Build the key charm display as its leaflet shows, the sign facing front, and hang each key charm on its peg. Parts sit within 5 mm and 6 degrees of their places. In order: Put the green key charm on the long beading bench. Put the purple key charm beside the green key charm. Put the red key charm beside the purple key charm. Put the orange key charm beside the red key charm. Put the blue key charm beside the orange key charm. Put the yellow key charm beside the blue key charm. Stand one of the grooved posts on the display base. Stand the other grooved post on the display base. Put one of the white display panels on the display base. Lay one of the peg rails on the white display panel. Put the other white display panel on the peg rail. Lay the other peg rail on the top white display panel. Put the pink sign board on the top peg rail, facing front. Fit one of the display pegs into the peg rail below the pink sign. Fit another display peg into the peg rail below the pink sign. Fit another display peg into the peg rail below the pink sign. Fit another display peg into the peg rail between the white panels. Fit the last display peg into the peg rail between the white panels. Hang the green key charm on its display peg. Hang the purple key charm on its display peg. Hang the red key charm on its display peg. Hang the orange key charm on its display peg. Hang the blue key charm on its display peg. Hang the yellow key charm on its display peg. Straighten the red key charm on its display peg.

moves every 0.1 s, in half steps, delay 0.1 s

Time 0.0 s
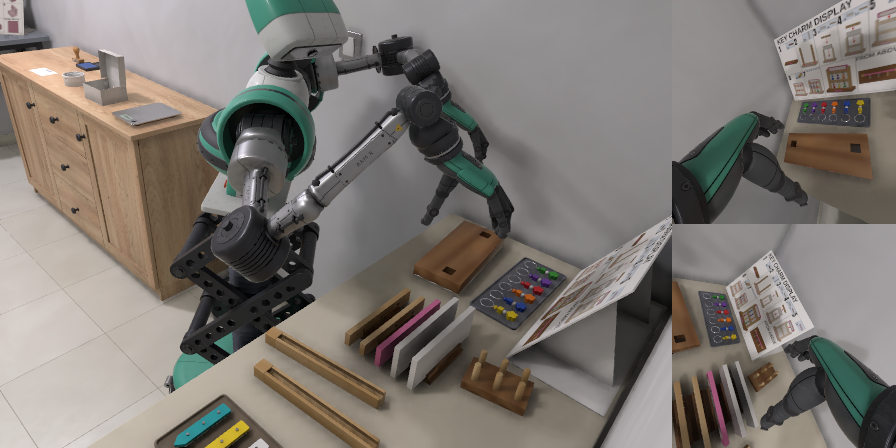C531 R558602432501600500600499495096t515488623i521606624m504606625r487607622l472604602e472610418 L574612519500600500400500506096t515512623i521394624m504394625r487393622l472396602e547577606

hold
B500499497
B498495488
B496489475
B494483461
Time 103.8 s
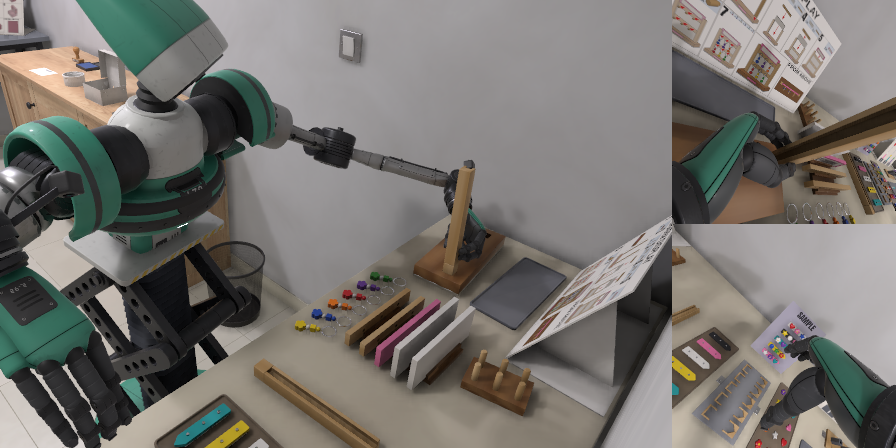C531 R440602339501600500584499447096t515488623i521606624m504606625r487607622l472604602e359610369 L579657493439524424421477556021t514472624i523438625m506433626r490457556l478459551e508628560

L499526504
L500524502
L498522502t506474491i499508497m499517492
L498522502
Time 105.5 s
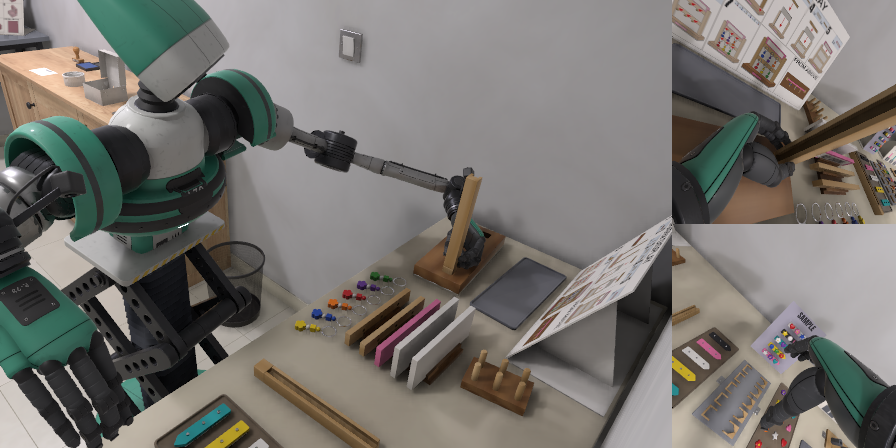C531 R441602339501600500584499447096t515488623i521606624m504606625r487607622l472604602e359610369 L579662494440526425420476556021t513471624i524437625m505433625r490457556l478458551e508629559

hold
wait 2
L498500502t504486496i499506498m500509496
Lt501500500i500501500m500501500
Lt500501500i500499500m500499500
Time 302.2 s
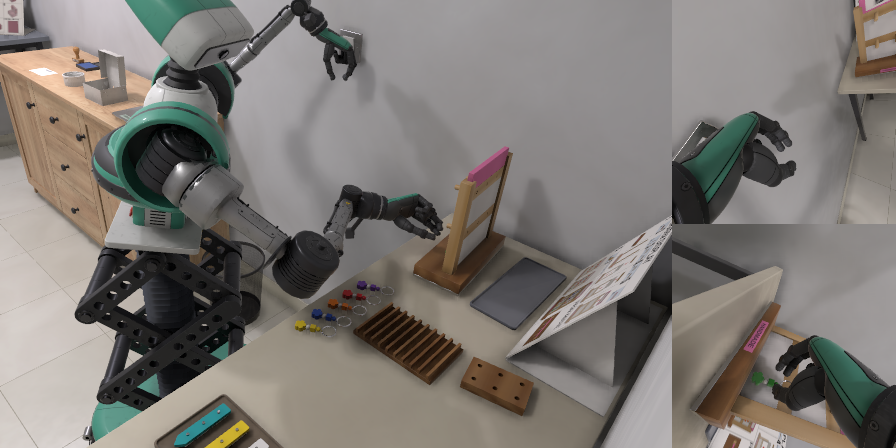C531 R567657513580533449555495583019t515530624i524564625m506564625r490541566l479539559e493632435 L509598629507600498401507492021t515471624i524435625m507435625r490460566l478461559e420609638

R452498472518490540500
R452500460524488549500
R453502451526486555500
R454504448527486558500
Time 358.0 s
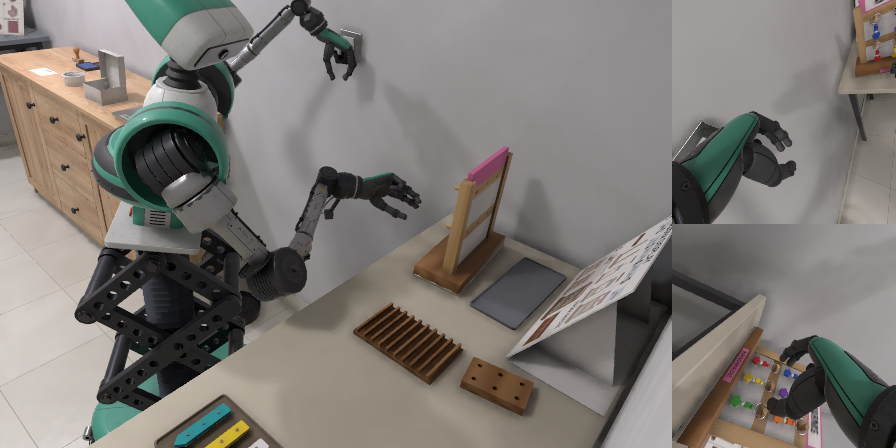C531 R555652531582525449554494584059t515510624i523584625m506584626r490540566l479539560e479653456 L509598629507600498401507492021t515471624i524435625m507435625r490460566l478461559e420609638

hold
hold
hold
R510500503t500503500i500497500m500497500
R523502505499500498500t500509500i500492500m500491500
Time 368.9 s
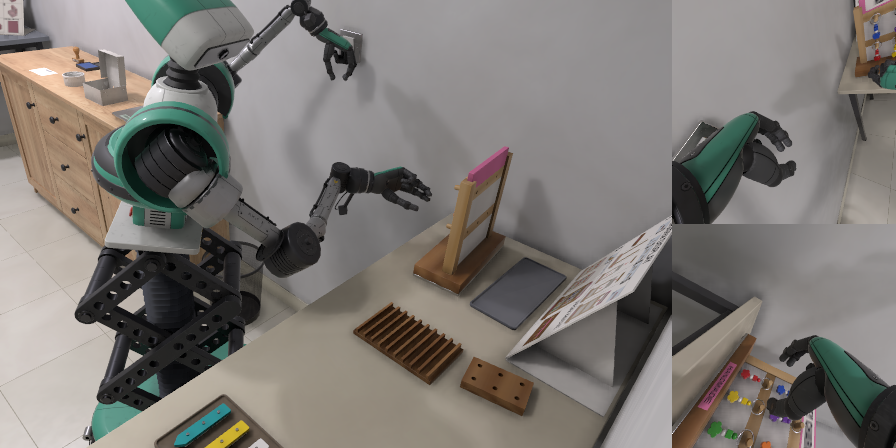C531 R565653542583519447555496584060t515509624i524584625m506584625r490540566l479539559e485646467 L509598629507600498401507492021t515471624i524435625m507435625r490460566l478461559e420609638

done
